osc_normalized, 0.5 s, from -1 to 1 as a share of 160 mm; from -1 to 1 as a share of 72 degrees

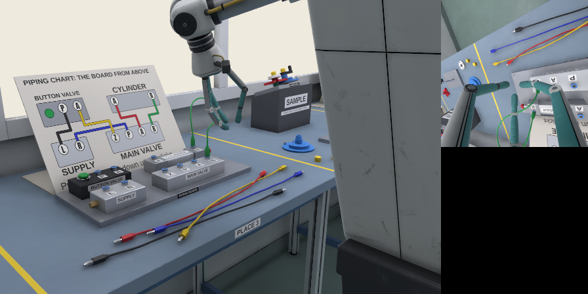R 659 -415 952, 0 -42 -91, 67 68 -31, 26, tips 0 -19 200, 16 10 200, -17 10 200. Base. Camera -70 268 1187, 71 -64 -29, -67 -75 1

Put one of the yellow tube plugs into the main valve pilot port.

[-0.159, -0.066, -0.131, -0.121, 0.210, 0.354, 0.70, 0.000, 0.000, 0.000, 0.000, 0.000, 0.000, 0.000, 0.000, 0.000, 0.000, 0.000, 0.000]
